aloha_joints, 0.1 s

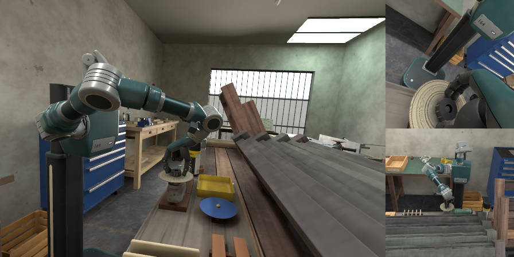R joints 116 19 -125 70 -31 103 46, 511 -81 134, 0 -1 -100, -99 12 0, 46, tips 15 16 124, 24 77 125, 7 78 125, -10 40 66, -21 39 59. Torso joints 573. Base. Camera 712 -644 354, -26 96 -11, 96 27 7
[2.027, 0.335, -2.182, 1.220, -0.545, 1.795, 0.804, 0.48, 0.015, 0.016, 0.124, 0.024, 0.077, 0.125, 0.007, 0.078, 0.125, -0.010, 0.040, 0.066, -0.021, 0.039, 0.059, 0.573, 0.000, 0.000, 0.000]

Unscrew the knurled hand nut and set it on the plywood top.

[2.053, 0.472, -2.184, 1.317, -0.443, 1.560, 1.195, 0.38, 0.015, 0.023, 0.124, 0.024, 0.071, 0.125, 0.007, 0.071, 0.125, -0.010, 0.040, 0.066, -0.021, 0.039, 0.059, 0.571, 0.000, 0.000, 0.000]
